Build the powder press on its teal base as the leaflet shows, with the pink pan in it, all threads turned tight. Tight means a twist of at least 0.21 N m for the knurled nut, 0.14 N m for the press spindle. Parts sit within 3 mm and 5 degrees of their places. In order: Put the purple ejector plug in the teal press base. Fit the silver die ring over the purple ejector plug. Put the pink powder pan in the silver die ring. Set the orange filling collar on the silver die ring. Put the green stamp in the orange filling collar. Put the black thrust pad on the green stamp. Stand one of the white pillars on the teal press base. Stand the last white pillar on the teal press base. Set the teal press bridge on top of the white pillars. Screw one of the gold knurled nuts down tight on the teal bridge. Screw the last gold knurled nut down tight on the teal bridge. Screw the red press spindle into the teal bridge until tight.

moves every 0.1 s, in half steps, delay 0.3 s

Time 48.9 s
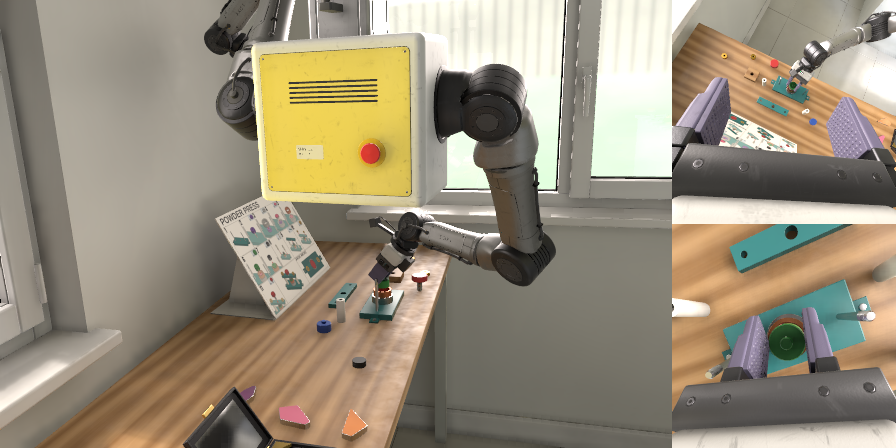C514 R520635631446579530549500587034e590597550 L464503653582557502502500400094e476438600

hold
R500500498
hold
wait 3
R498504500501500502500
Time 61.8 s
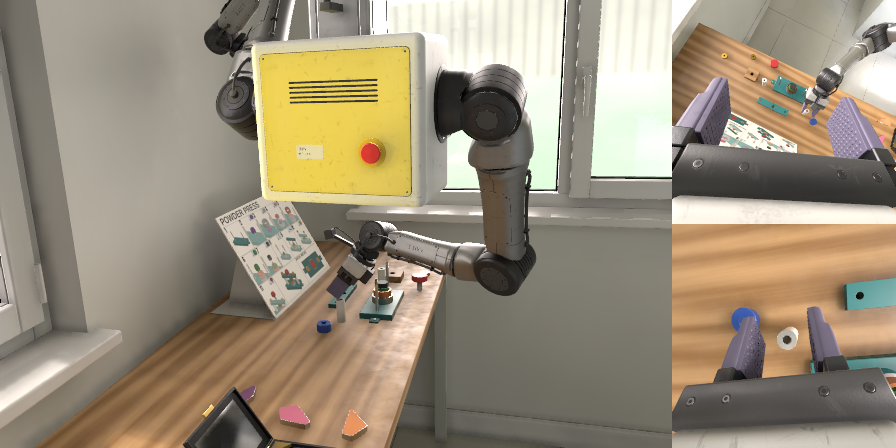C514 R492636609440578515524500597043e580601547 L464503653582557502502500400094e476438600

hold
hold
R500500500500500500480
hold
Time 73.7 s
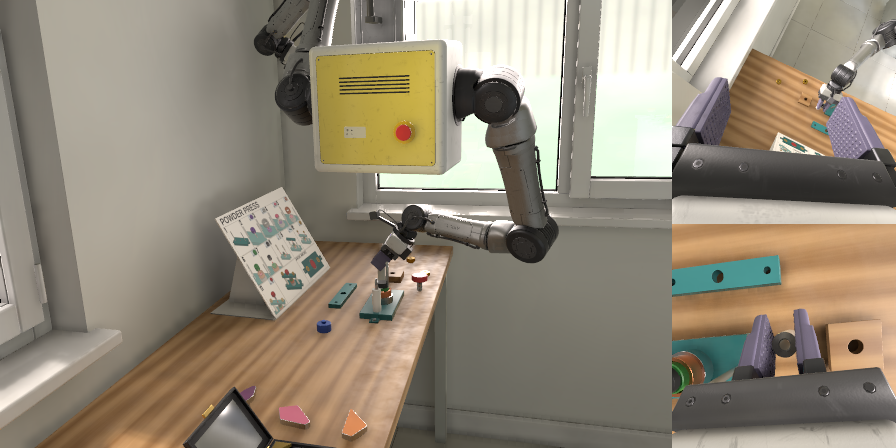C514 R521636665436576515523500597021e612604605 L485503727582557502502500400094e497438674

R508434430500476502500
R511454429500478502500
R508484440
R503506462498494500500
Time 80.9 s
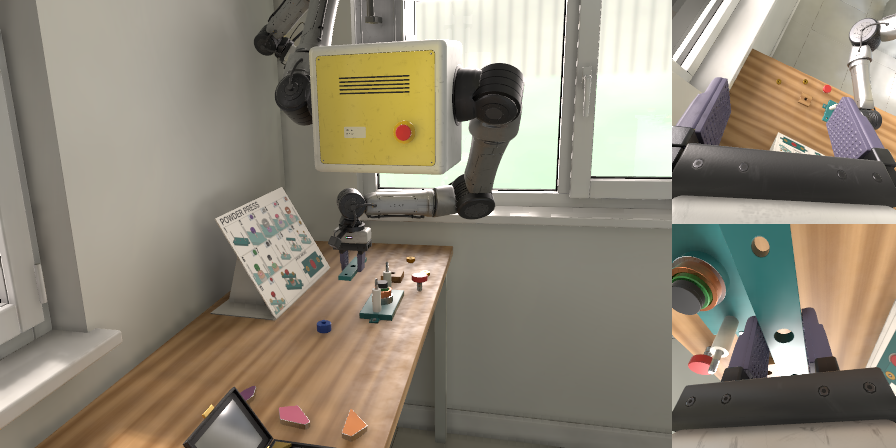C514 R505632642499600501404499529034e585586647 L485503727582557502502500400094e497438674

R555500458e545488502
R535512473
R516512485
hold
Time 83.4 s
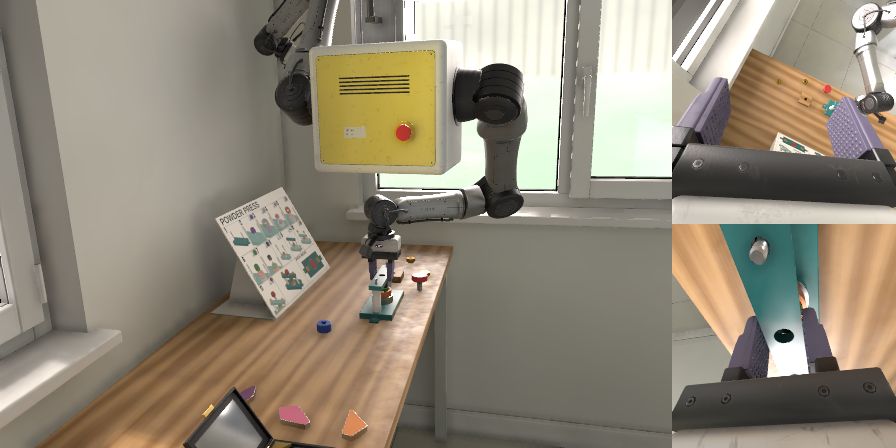C514 R522636629500600500404500527034e603585644 L485503727582557502502500400094e497438674

hold
hold
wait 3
R500486502
R503460507
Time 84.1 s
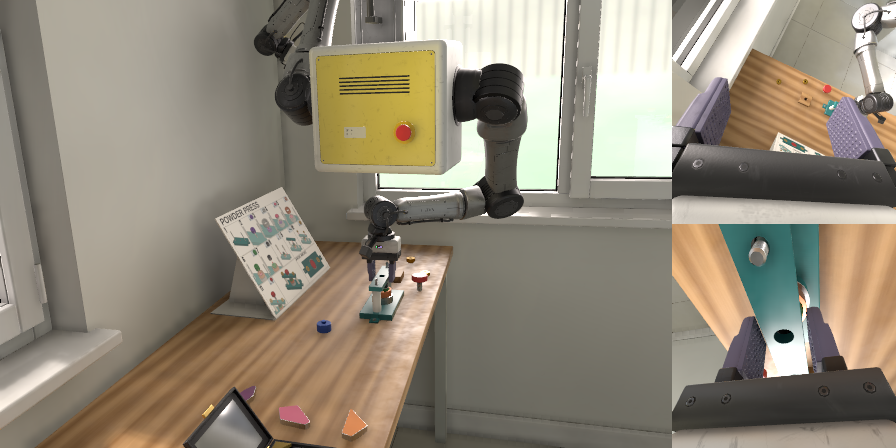C514 R522636629500600500404500527044e603585644 L485503727582557502502500400094e497438674

R508444527
R517448558
R527464585500498498500e532458528
R533482602
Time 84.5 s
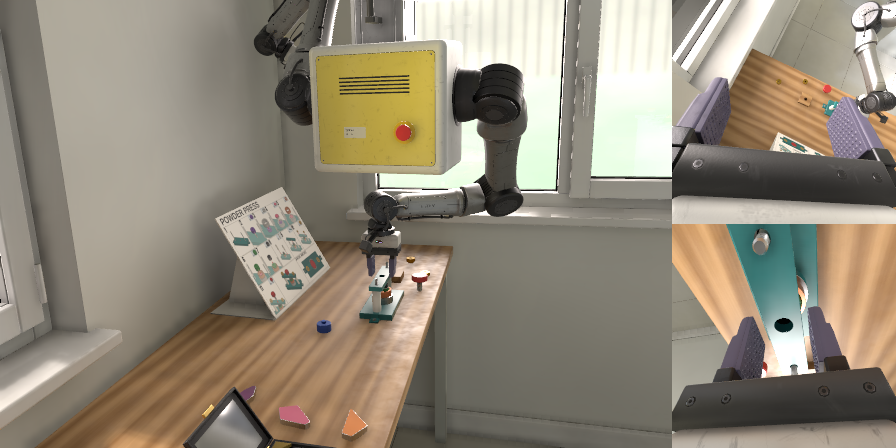C514 R523631630500600500404500527044e603584646 L485503727582557502502500400094e497438674

R534498607500498500503
R534506609
R534512609
R534518609
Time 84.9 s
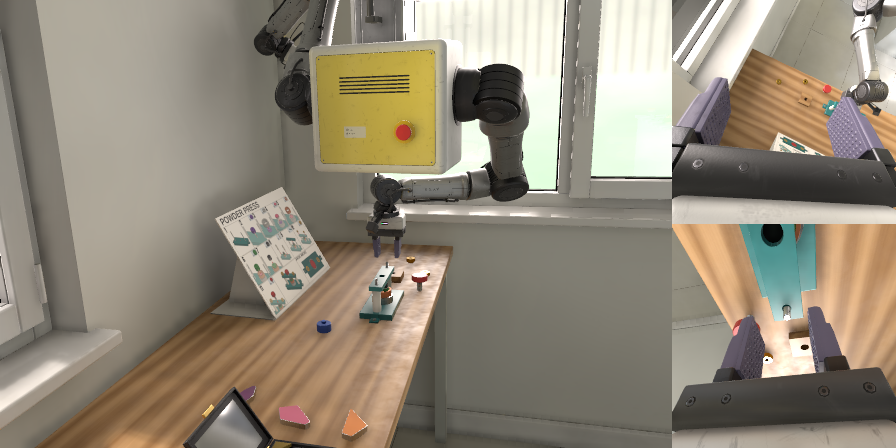C514 R528625648500600500404500527044e609576651 L485503727582557502502500400094e497438674

R534522609e512480509
R534524609502498500500e504486509
R532526606
R532530606
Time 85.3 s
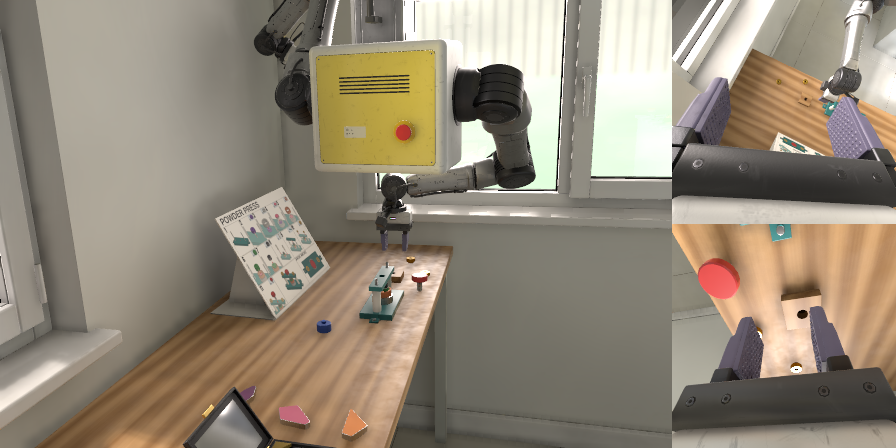C514 R535628670500600500403500526047e614569655 L485503727582557502502500400094e497438674

R533532604500500500503
R533534604
R531536604502498500500
R531542602
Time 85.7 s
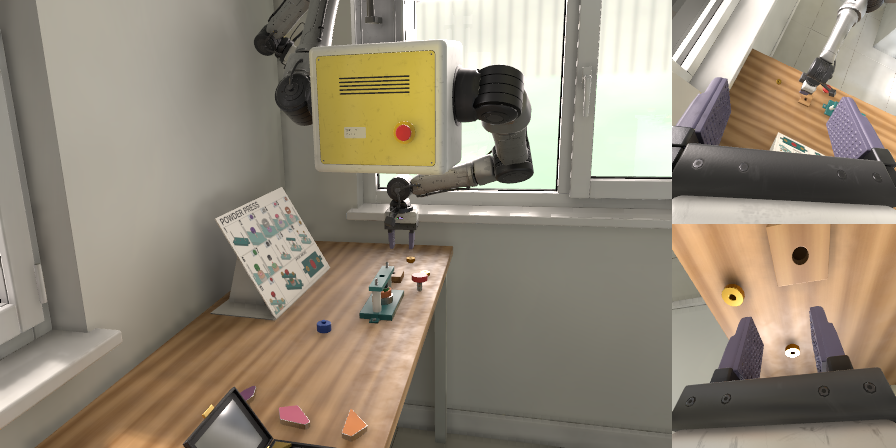C514 R543634692500600500403500525047e614566657 L485503727582557502502500400094e497438674

R526544588
R519542566
R511532542
R504518517
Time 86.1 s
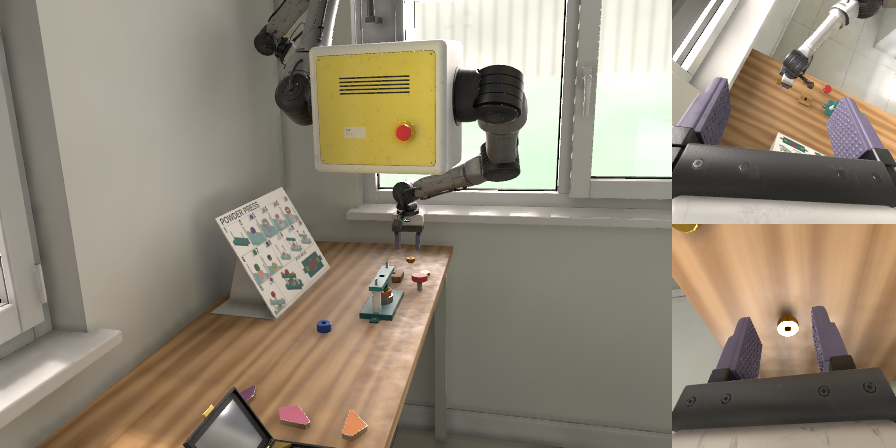C514 R550642713500600500403500524050e606565660 L486503727582557502502500400094e497438674

hold
hold
hold
hold
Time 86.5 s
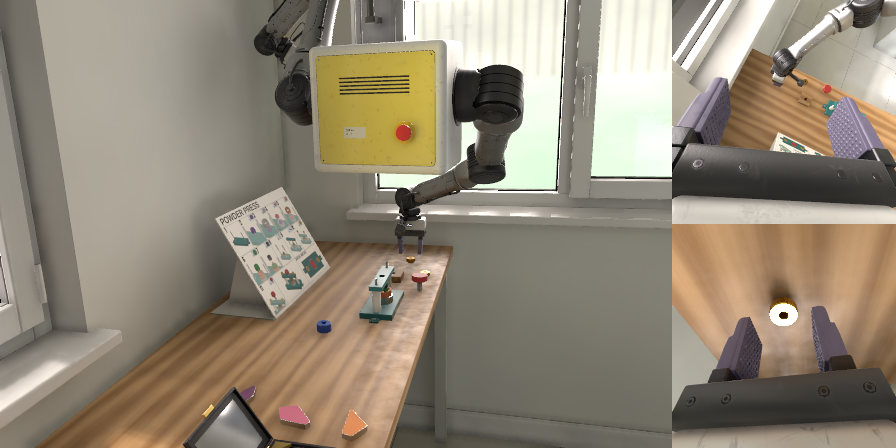C514 R552647721500600500403500524050e597566661 L485503727582557502502500400094e497438674

hold
R500500498
hold
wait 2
R498516500498500500492
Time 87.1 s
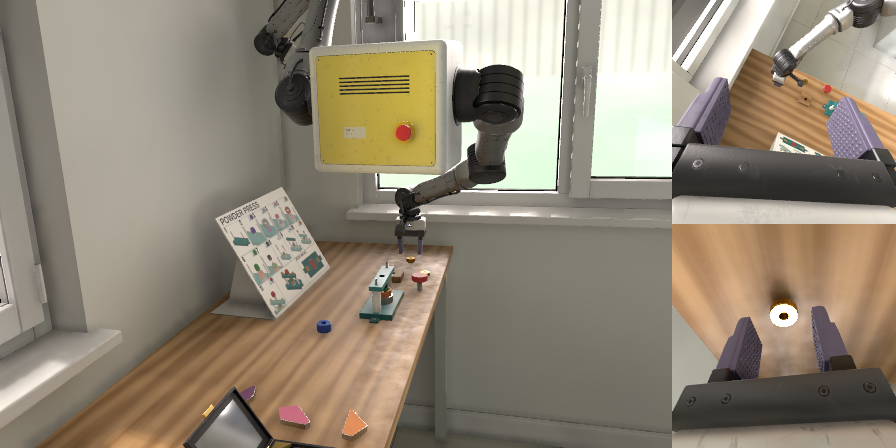C514 R552647720500600501403500524050e597567661 L485503727582557502502500400094e497438674

R498530500498500500490
R498536500
R500532500
R502520500
hold
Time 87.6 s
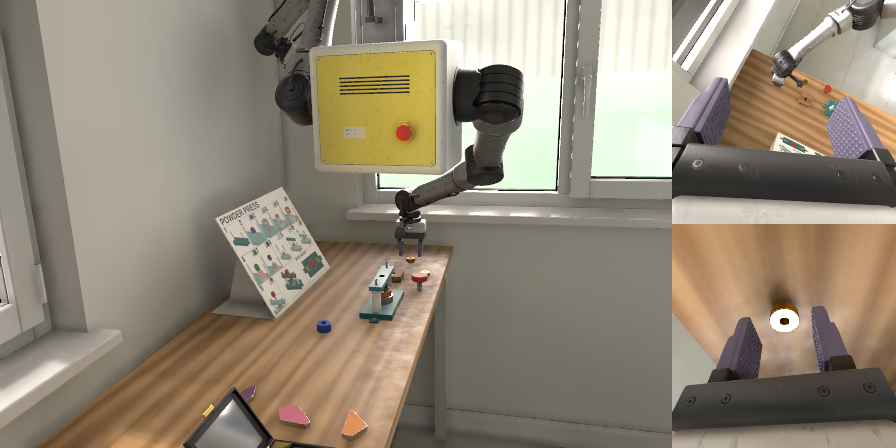C514 R552650720500600500403500524049e595568661 L485503727582557502502500400094e497438674

hold
R500500500500500500478
hold
hold
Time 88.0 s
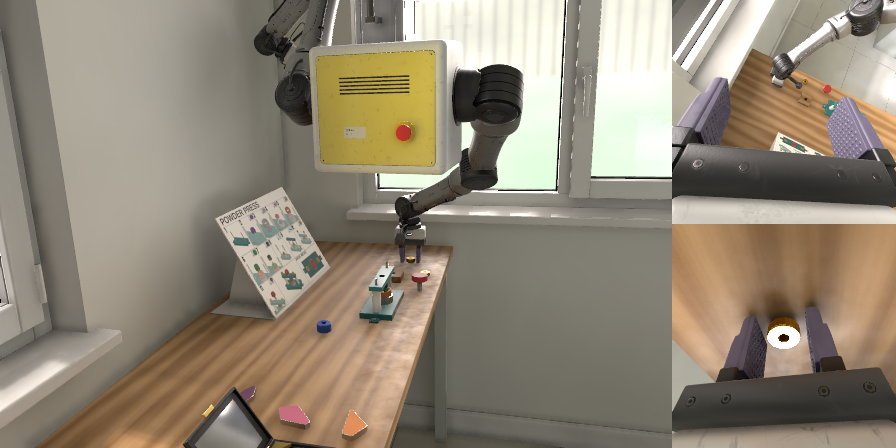C514 R552654720500600500403500524040e591570660 L485503727582557502502500400094e497438674

hold
hold
hold
hold
hold
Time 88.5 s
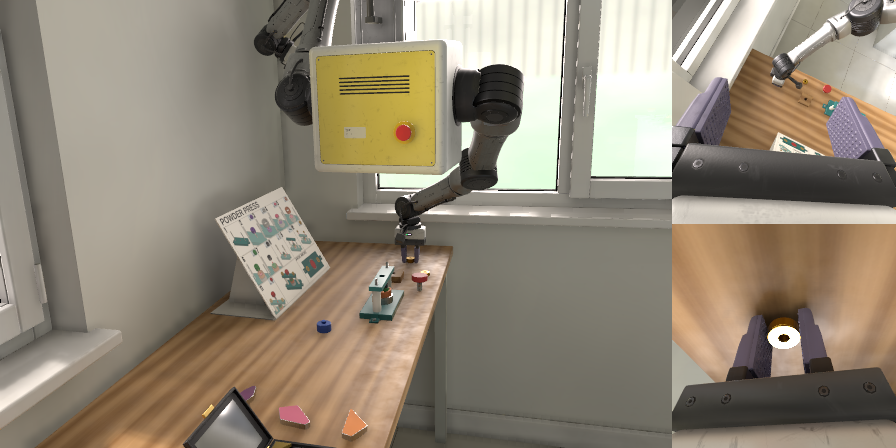C514 R552654720500600500403500524027e591570660 L485503727582557502502500400094e497438674

R499474496
R495448488500496500500
R490436465500482500500
R480442436500468500500e571482496
R474450412500452500500
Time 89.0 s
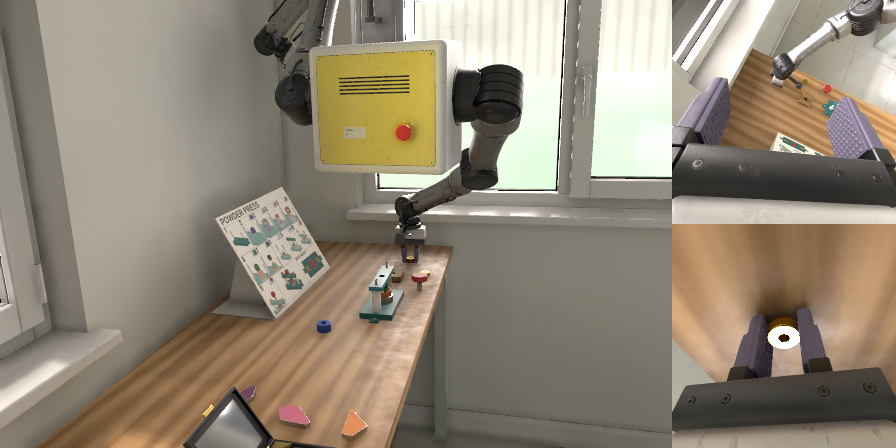C514 R551653720500600500403500524027e593569660 L485503727582557502502500400094e497438674

R471456405498442500500
R469462404498436500500
R468466402498434500500
R468470400498434500500
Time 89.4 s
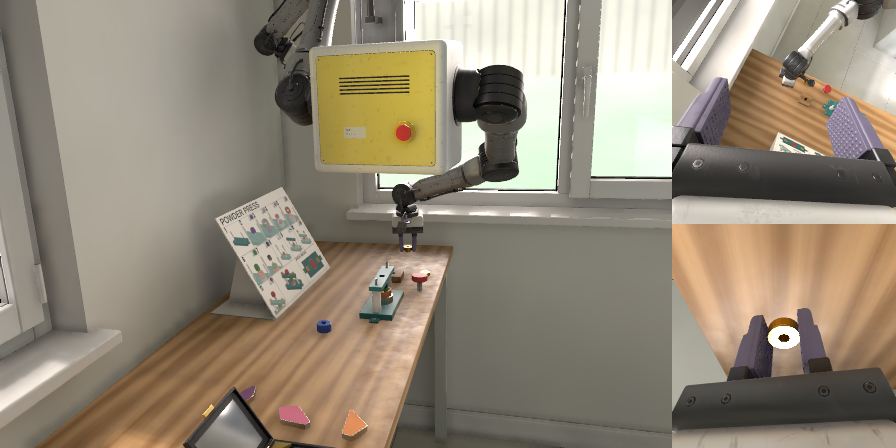C514 R548641708500600501400500504027e607565660 L485503727582557502502500400094e497438674

R468472400498434500500
R468474400498434500500
R468474400500434500500
R467478398500434500500e486492509
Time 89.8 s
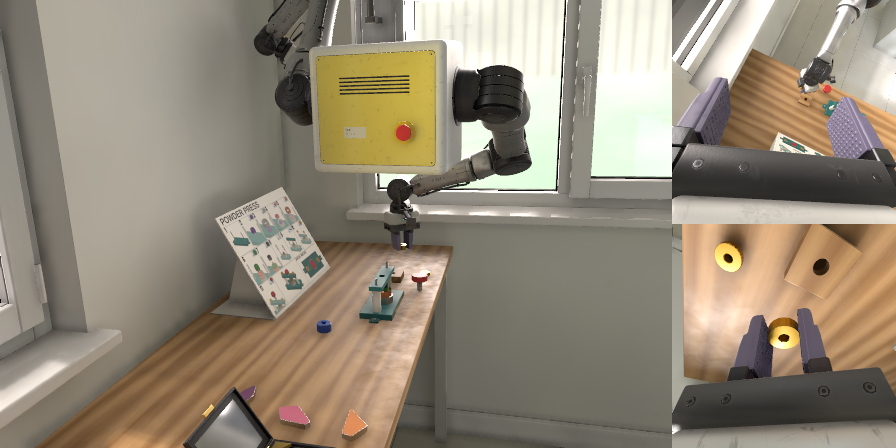C514 R541633688500600500409501459027e613560661 L485503727582557502502500400094e497438674

R467480398498436500500e477496509
R467484398498444500500
R469488404498456500500
R475500422498472500500
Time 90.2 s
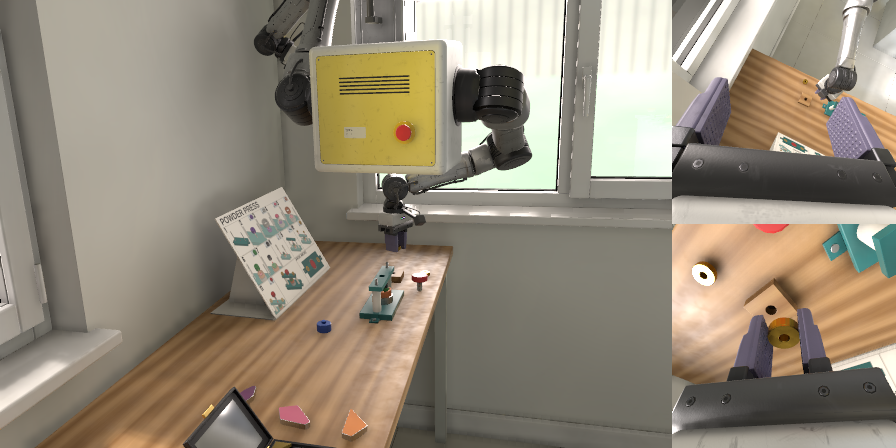C514 R535628668500600501437501423027e612557663 L485503727582557502502500400094e497438674

R482508444
R490506471
R496502491
hold
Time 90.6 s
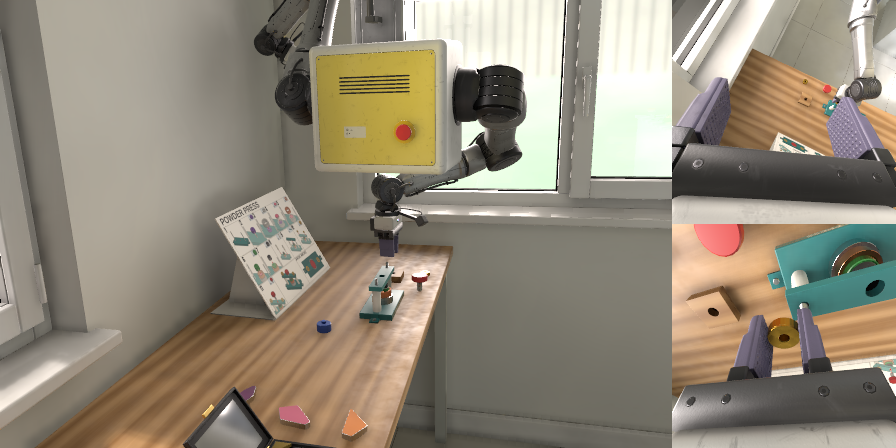C514 R528626649501600500465500406027e605558664 L485503727582557502502500400094e497438674

hold
hold
R500504500
R500508500501500502500
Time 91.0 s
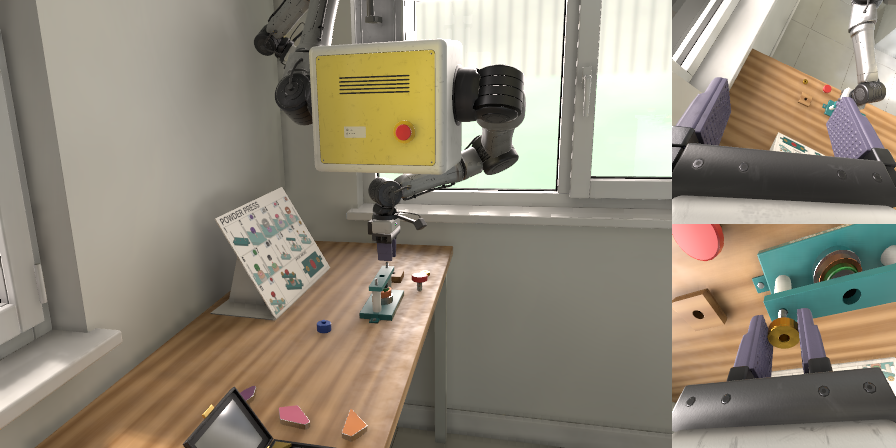C514 R527627645501600500465500406027e604560664 L485503727582557502502500400094e497438674

R500510500
R500510500
R500512500
R500512500
R500514498
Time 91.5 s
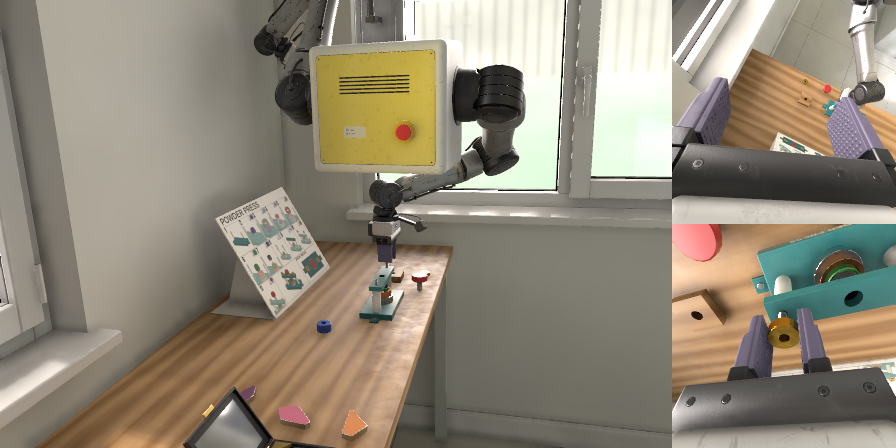C514 R527628645500600500465500406027e604561663 L485503727582557502502500400094e497438674

R500512498
hold
hold
R500502498498548500500e511532478
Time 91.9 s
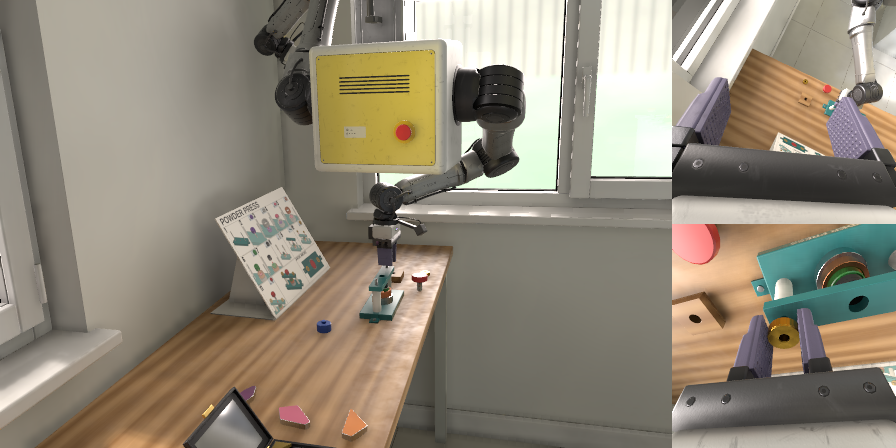C514 R527631645500600501465501406027e604562663 L485503727582557502502500400094e497438674

R500502500498598500500
R500502500498624500500
R500502500500628500500e520572441
R500502500500628500500
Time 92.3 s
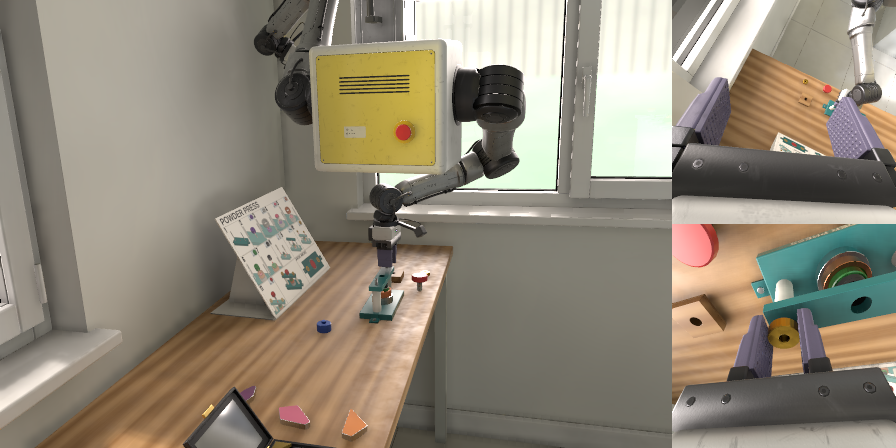C514 R527631646500600501455500410027e604564661 L485503727582557502502500400094e497438674

R500502500500628502500
R500502500500628502500e504566431
R500502500500628500500
R500502500500628500500e494562422
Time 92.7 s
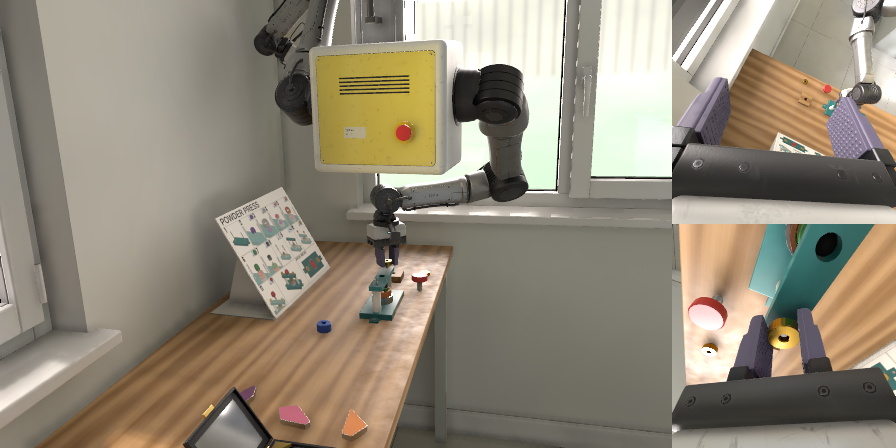C514 R527632645500600500403500477027e608578650 L485503727582557502502500400094e497438674

R500502500500628502500
R502502500500626500500
R502502500500622500500e491528461
R502502500500622500500e498508489
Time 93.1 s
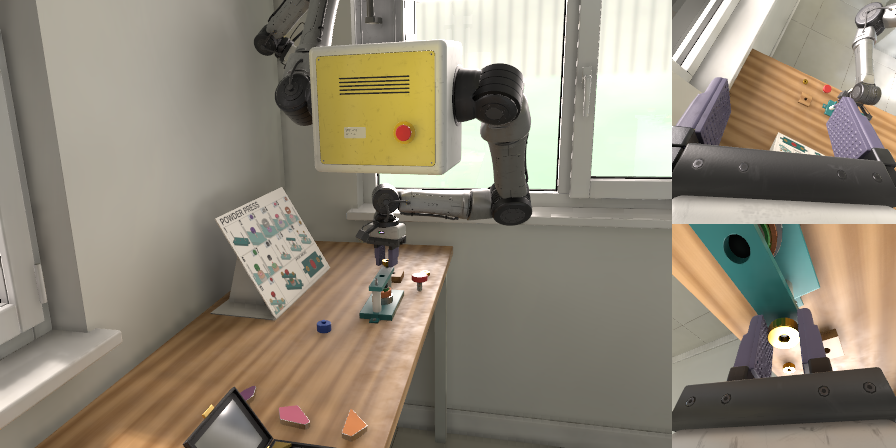C514 R527632645500600500421500562027e608591636 L485503727582557502502500400094e497438674

R502502500500620500500e499504496
R502502500500620500500e499504494
R502502499500620500500e502500499
R502502499500620500500e503498503
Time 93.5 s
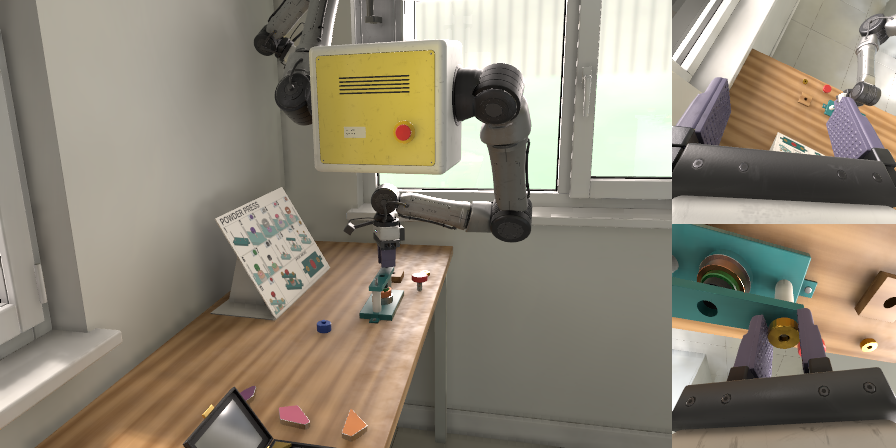C514 R527632646500600500496500600027e606597627 L485503727582557502502500400094e497438674

R502502499500620500500e501498502
R502502499500620500500e499502496
R500502498500620500500e499504494
R500502498500620500500e500502498
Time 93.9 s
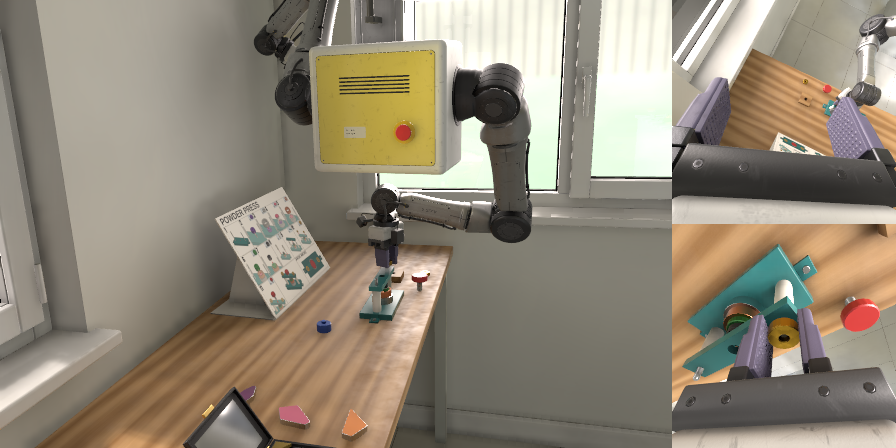C514 R527632646500600500573500569027e606597627 L485503727582557502502500400094e497438674

R500502498500620500500e501500502
R500502498500620502500e502500500
R500502498500620502500e499504494
R500502498500610500500e495508485
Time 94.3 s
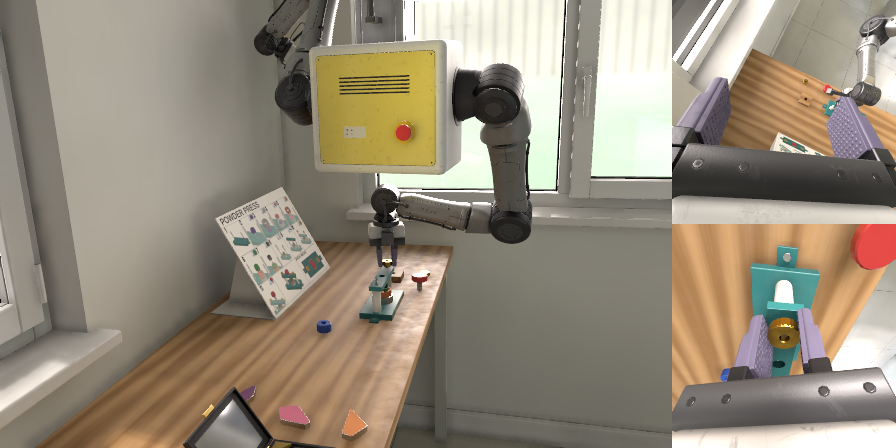C514 R527632646500600501600500491027e606597626 L485503727582557502502500400094e497438674

R500502498500584500500e499502496
R500502498500554500511e503494507
R500502498500526500500
hold
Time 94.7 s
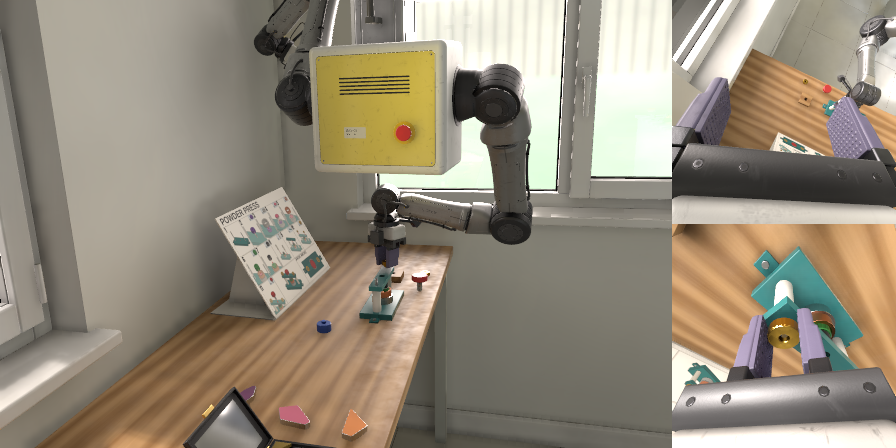C514 R527632646500600501561500420027e605598625 L485503727582557502502500400094e497438674

hold
hold
hold
R498500501500482500500
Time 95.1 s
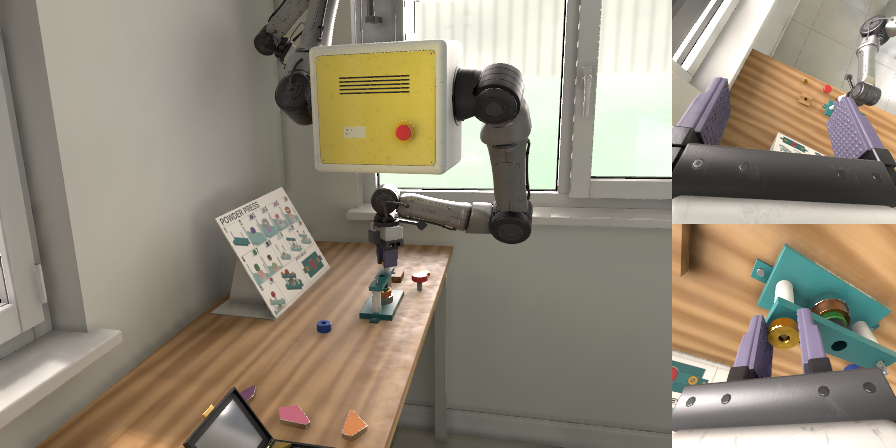C514 R527632646500600501539500408027e606598626 L485503727582557502502500400094e497438674

R498500501500436500500
R500498502500394500500
R501498502500376500500e516440580
R502500500500374500500
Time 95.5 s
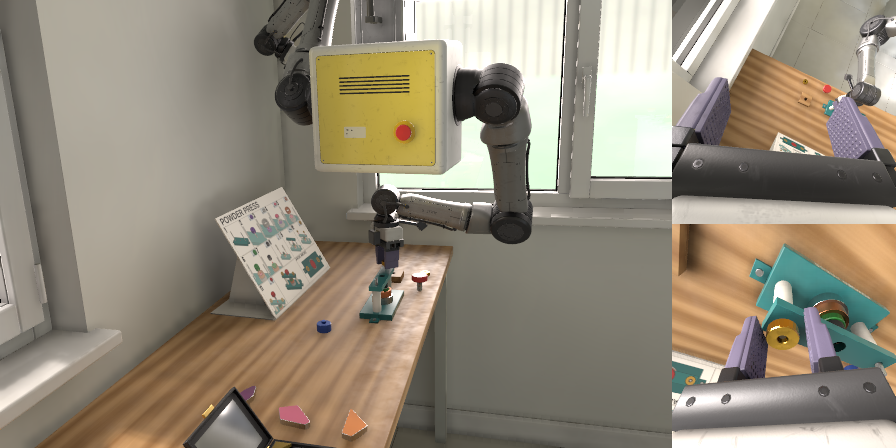C514 R527632645500600500543500410038e606597626 L485503727582557502502500400094e497438674

R500500500498374500500
R500500500498376500500
R500500500500376500500
R500500500500374502500e487432563
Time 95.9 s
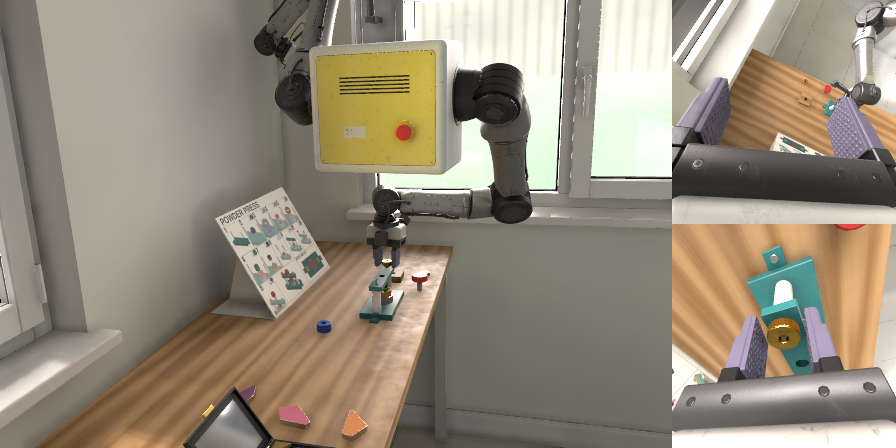C514 R527632646500600501595500468038e609586641 L485503727582557502502500400094e497438674

R500498500500374500500
R500498500500374500500
R500500500500376500500
R500500500498376500500
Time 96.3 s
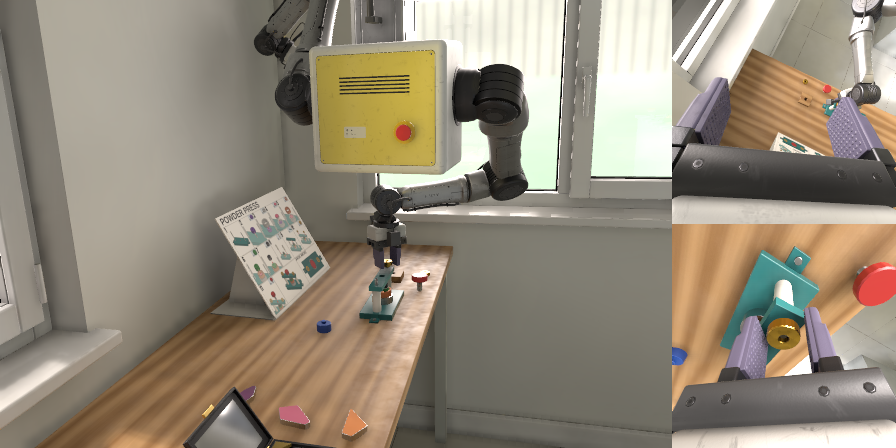C514 R527632645500600500584500554038e607574654 L486503727582557502502500400094e497438674

R500500500498374500500e463428543
R500500500500374500500
R500500500500378500500
R500500500500380500500e470454522
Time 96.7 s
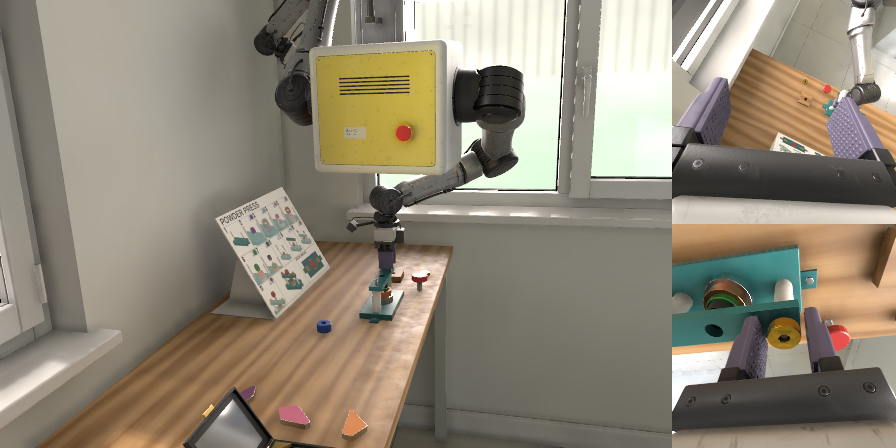C514 R527632645500600500511500599038e602560664 L486503727582557502502500400094e497438674

R500498500500380500500e486480509
R500498500500380500500e502502499
R500500500498380500500e507506497
R500500500500380500500e502502499
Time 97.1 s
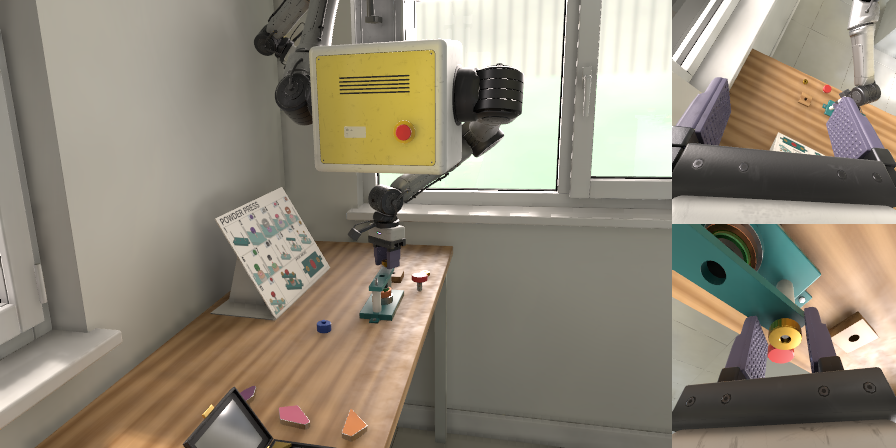C514 R527632646500600501431500572038e594547671 L485503727582557502502500400094e497438674

R500500500500380500500e498498501
R500500500500384500500e500502500
R500500500500406500500e505512495
R500500500500434500480e517522490
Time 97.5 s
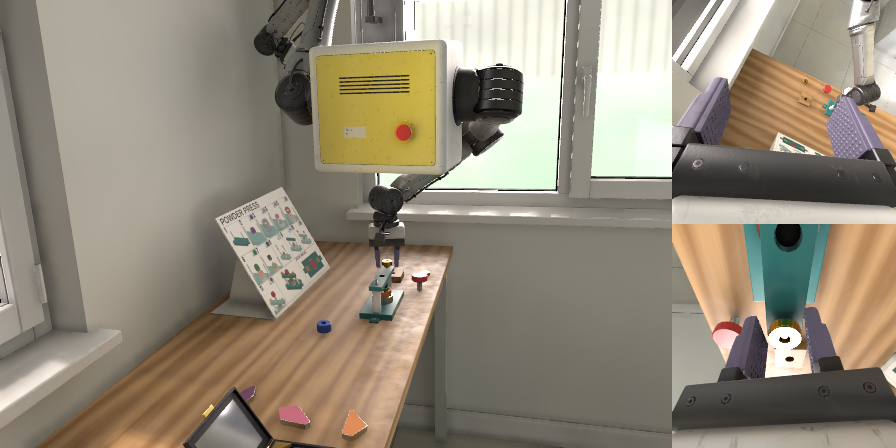C514 R527632646500600500400500496038e595547671 L485503727582557502502500400094e497438674

R500500500500464500500
Re505510495
R500500500
hold
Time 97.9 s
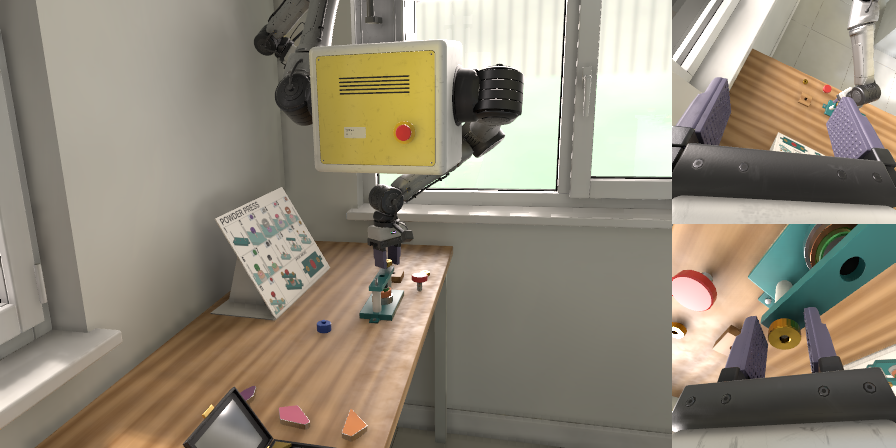C514 R527632645500600500425500434038e596549670 L485503727582557502502500400094e497438674

hold
hold
hold
R500500500500550500500e534556471
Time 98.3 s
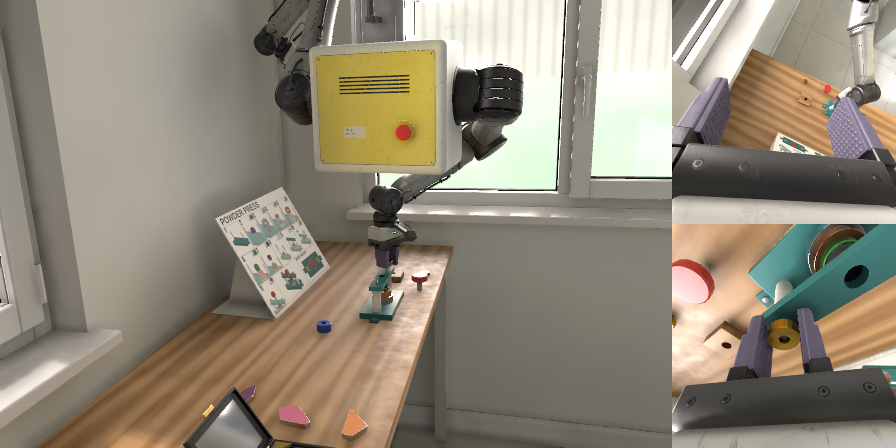C514 R527632645500600500429500430027e597550669 L485503727582557502502500400094e497438674

R500500500500598500500
R500500500500624500500
R500500500500626500500e533574448
R500500500500626500500
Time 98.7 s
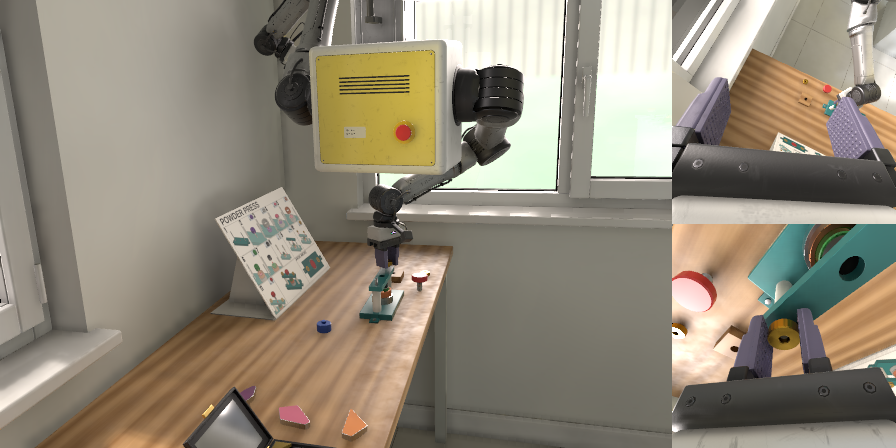C514 R527632645500600500415500447027e599554668 L485503727582557502502500400094e497438674

R500500500500622502500e521558454
R500500500500622502500
R502500500500624500500
R502500500500626500500
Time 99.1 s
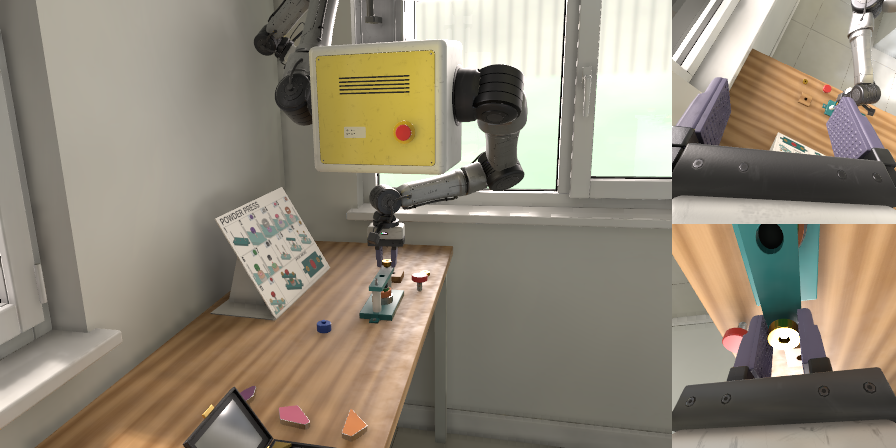C514 R527632645500600500405500532027e606570657 L485503727582557502502500400094e497438674

R502500500500626500500
R502500500500626500500
R502500500500626500500
R502500500500626500500e488558421
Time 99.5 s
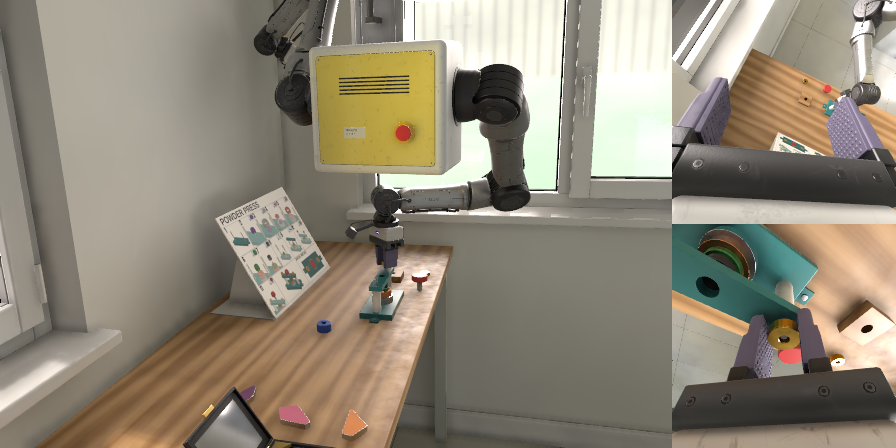C514 R527632646500600500464500593027e609581647 L485503727582557502502500400094e497438674

R502500499500626500500
R502500499500624500500e488530454
R502500499500622500500e496512483
R502500499500620500500e499502498
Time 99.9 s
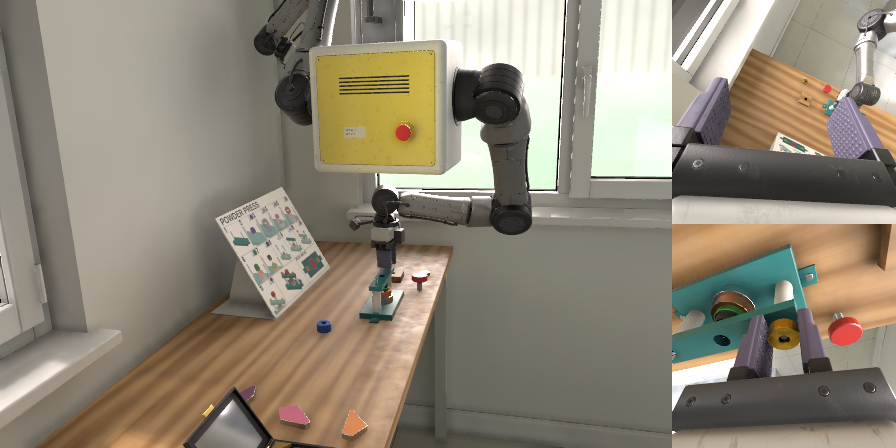C514 R527632646500600500551500586027e607593632 L485503727582557502502500400094e497438674

R500500498500620500500e500500500
R500500498500618500500e501498504
R500500498500618500500e500500500
R500500498500620500500e499502496
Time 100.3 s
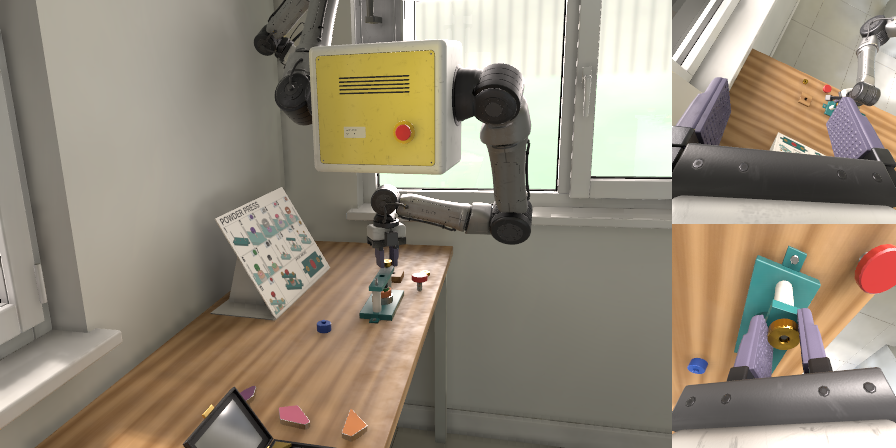C514 R527632646500600500598500517027e606598626 L485503727582557502502500400094e497438674

R500500498500620500500e499504494
R500500498500606500500e499504494
R500500498500578500500e501498504
R500500498500546500511e504494511
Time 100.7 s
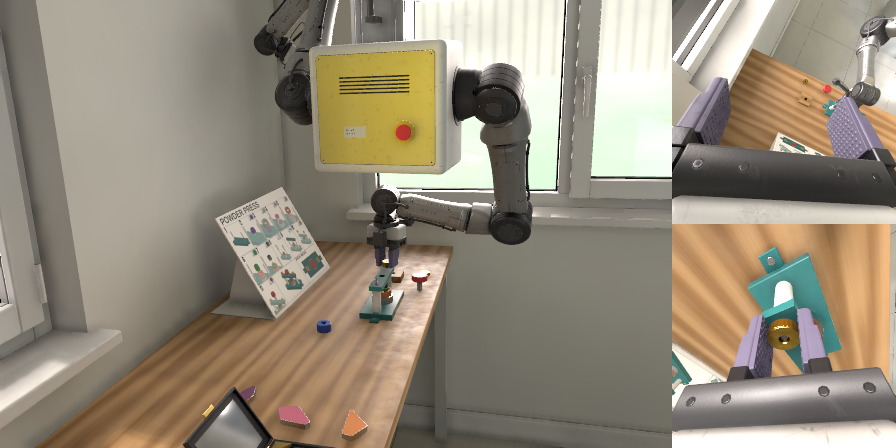C514 R527632646500600500578500438027e605598625 L485503727582557502502500400094e497438674

R500500500500520500500
hold
hold
hold
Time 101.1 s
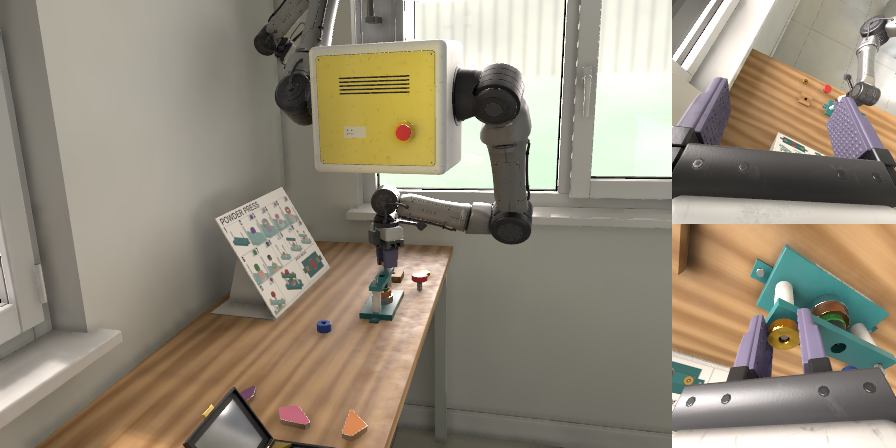C514 R527632646500600500540500408027e606598626 L485503727582557502502500400094e497438674

hold
R498500500500474500500
R498500500500426500500
R500500500500388500500
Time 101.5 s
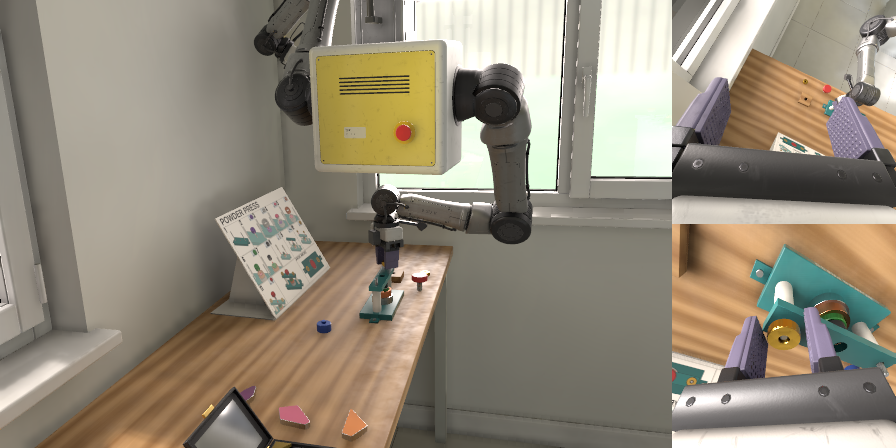C514 R527632646500600500539500408038e606598626 L485503727582557502502500400094e497438674

R502500500500376500500
R500498500500374500500e511436577
R500498500500374500500
R500500502500374500500
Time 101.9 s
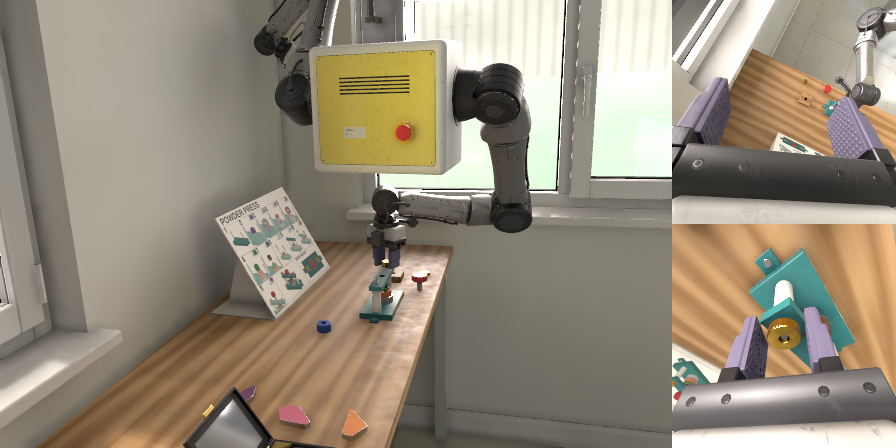C514 R527633646500600500582500442038e607593634 L485503727582557502502500400094e497438674

R500500500498376500500
R500500498498376500500
R500498500500374500500e482430559
R500500500500374500500
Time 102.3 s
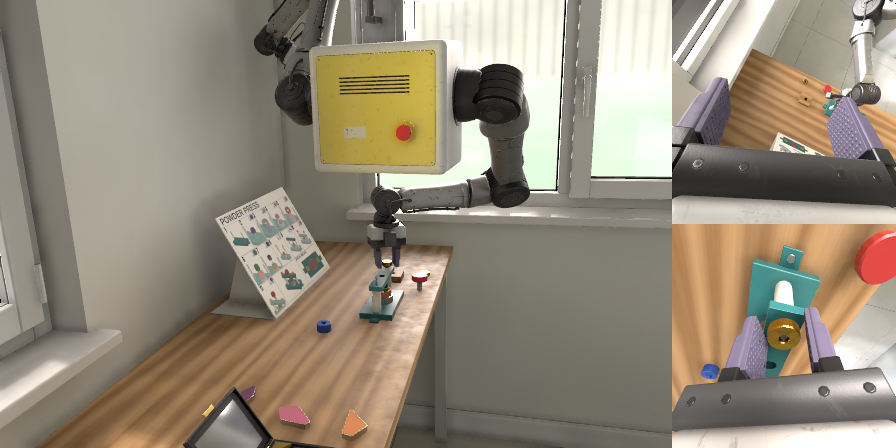C514 R527633646500600501596500528038e608580648 L486503727582557502502500400094e497438674

R500500500500374500500
R500500500498376500500
R500498500498374500500e463428543
R500498502500376500500
